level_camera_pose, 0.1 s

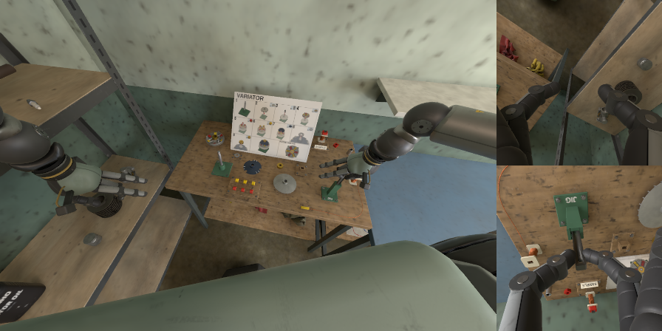R 376 538 356, -4 98 19, -97 -8 21, 4, tips 0 -12 143, 23 89 140, 0 10 145, -23 89 140. L -405 438 211, 0 100 1, -95 0 -33, 44, tips 0 32 145, 23 -103 129, 0 -30 146, -23 -103 129. Base. Head -10 53. Camera 1515, 0 80 61, 100 0 0
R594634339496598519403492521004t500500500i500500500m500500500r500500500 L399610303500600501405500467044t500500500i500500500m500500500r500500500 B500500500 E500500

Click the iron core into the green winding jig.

R594637338496598518403492521000t500531480m500454462 Lt500499500i500500499
